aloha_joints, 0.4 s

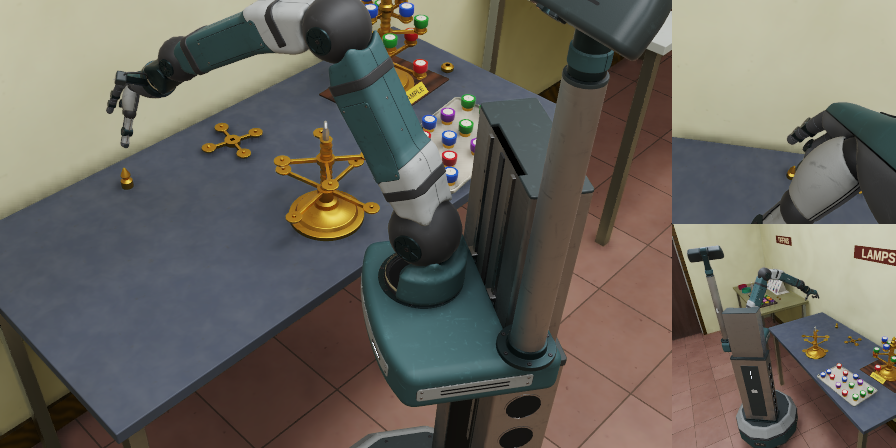R joints 44 23 99 13 41, 545 -422 321, 45 11 -88, 25 -97 1, 72, tips 15 -12 123, 16 105 124, 6 44 75. Torso joints 630. Base. Camera 367 961 1240, -13 -74 -66, -99 17 0
[0.770, 0.396, 1.731, 0.220, 0.715, 0.75, 0.015, -0.012, 0.123, 0.016, 0.105, 0.124, 0.006, 0.044, 0.075, 0.630, 0.000, 0.000, 0.000]

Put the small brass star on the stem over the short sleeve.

[0.772, 0.392, 1.735, 0.218, 0.715, 0.75, 0.015, -0.012, 0.123, 0.016, 0.106, 0.123, 0.006, 0.044, 0.075, 0.630, 0.081, -0.006, -0.139]
